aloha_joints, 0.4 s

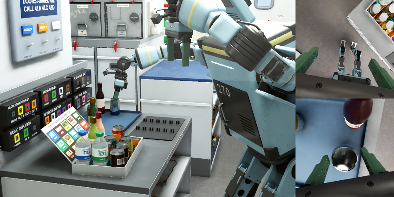R joints 86 92 -82 74 -82 59 -5, 388 -723 85, 25 -6 -97, -25 -97 -1, 68. L joints 135 35 -72 101 118 -115 76, 401 163 435, 0 0 -100, 0 -100 0, 110. Torso joints 454. Base. Camera 916 1370 639, -31 -92 -25, -95 32 0
[2.353, 0.611, -1.257, 1.763, 2.058, -2.013, 1.323, 1.00, 1.507, 1.605, -1.440, 1.283, -1.439, 1.036, -0.091, 0.62, 0.454, 0.000, 0.000, 0.000]

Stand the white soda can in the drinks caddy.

[2.353, 0.611, -1.257, 1.763, 2.058, -2.013, 1.323, 1.00, 1.506, 1.608, -1.440, 1.293, -1.451, 1.030, -0.081, 0.58, 0.454, 0.000, 0.000, 0.000]
